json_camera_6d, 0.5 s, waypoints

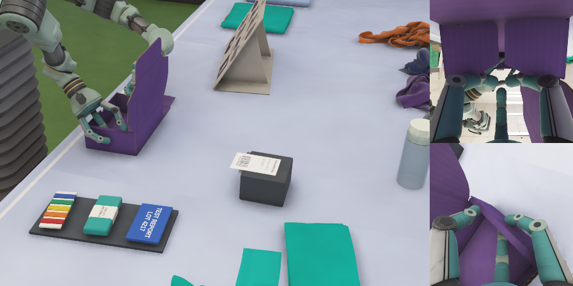R -286 -18 1600, 60 80 0, -73 55 42, 36, tips 0 -48 149, 14 7 145, -12 9 154. L -240 -142 1738, -29 77 -57, 88 45 17, 14, tips 0 16 133, 13 -7 133, -13 -7 132. Base. Camera 1656, 3 -86 -51
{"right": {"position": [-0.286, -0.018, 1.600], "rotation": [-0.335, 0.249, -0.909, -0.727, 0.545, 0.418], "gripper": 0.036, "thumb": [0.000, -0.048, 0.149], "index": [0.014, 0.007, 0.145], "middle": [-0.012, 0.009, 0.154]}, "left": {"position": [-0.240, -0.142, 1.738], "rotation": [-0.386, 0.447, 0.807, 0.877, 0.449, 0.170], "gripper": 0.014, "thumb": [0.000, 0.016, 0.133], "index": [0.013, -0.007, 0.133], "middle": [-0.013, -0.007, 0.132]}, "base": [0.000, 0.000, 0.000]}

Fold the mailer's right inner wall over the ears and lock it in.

{"right": {"position": [-0.287, -0.005, 1.606], "rotation": [-0.316, 0.243, -0.917, -0.796, 0.458, 0.396], "gripper": 0.021, "thumb": [0.000, -0.023, 0.145], "index": [-0.003, -0.001, 0.135], "middle": [-0.002, 0.008, 0.152]}, "left": {"position": [-0.241, -0.134, 1.743], "rotation": [-0.397, 0.445, 0.803, 0.870, 0.460, 0.175], "gripper": 0.019, "thumb": [0.000, 0.017, 0.134], "index": [0.019, -0.006, 0.135], "middle": [-0.013, -0.008, 0.132]}, "base": [0.000, 0.000, 0.000]}
